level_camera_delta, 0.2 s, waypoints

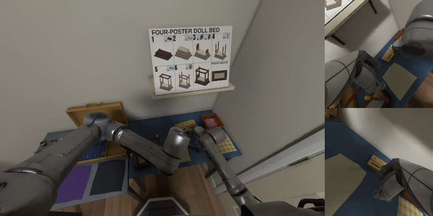R 225 711 398, -4 100 -1, -27 0 96, 33, tips 15 26 134, 26 75 135, 7 75 136, -11 44 72. L 78 551 284, 0 100 -1, -13 -1 -99, 32, tips 15 -26 134, 26 -75 135, 6 -75 135, -11 -43 72. Base. Head -4 45. Camera 784, 0 71 71, 100 0 0

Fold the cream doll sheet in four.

R468514477500499501500t500500499i500500500m500500500r500500500 L500500500500500500501t500501500i500500500m500500500r500500500 B500500500
